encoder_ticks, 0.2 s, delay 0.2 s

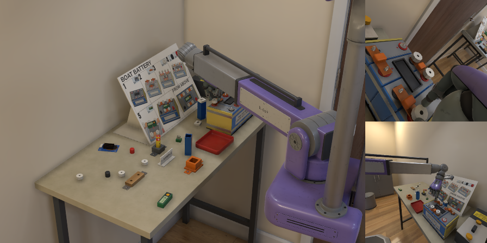R joints 32 89 256 -29 -113 126, 570 -438 137, 0 0 -100, -96 -27 0, 3, tips 14 32 122, 16 66 123, 7 32 70, -8 28 65, -17 31 56. Torso joints 697. Base. Camera -219 1504 1245, 37 -78 -50, -90 -44 0
2415,3064,256,1718,761,3485,3,14,32,122,16,66,123,7,32,70,-8,28,65,-17,31,56,697,0,0,2048

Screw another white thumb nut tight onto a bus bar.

2416,3065,257,1719,758,3485,7,15,28,122,16,67,123,7,32,72,-9,28,65,-17,31,56,697,0,0,2048
